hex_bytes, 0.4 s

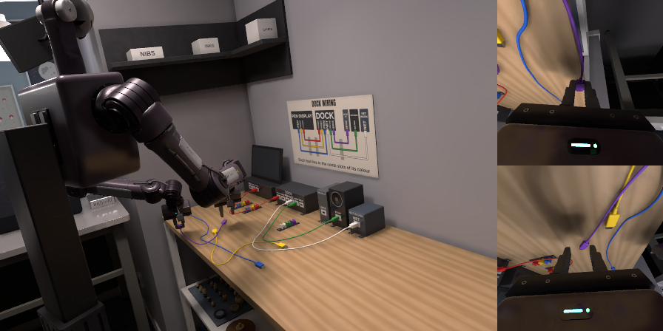R -167 488 1347, -15 87 47, -96 0 -29, 36. L -372 508 1337, -14 86 49, -96 0 -27, 17. Base. Camera 554, -3 22 98, 99 15 0

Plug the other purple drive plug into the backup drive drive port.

6168919657BD805793ACB7C487680C8777F18B4FFF800800800
